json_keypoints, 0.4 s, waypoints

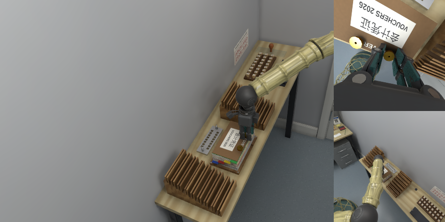R 740 -180 105, 0 0 -100, 12 -99 0, 29. Base. Camera 367 791 1317, 46 -55 -70, -85 -49 -17
{"arm": {"points": [740.9, -180.0, 225.2, 737.6, -155.6, 105.2, 743.4, -204.1, 105.1]}, "base": [0.0, 0.0, 0.000]}

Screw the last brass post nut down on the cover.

{"arm": {"points": [739.2, -180.1, 224.9, 736.0, -163.5, 104.9, 742.7, -196.0, 104.9]}}
